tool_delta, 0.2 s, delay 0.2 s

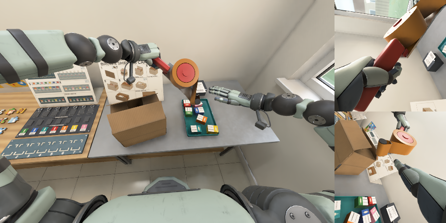R 241 388 317, -32 91 26, -69 -42 59, 24, tips 46 87 62, 22 120 82, 3 129 86, -15 122 82. L -48 257 450, 14 77 62, -89 37 -26, 0, tips 44 -50 90, 17 -30 91, 4 -21 67, -7 -18 64. Base. Head -4 54. Camera 664, 0 81 59, 100 0 0

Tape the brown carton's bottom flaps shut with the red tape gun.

R499482538500500500501t500500500i500500500m500500500r500500500 L521514532501501499500t499489492i500501499m500500495r500500495 B500500500
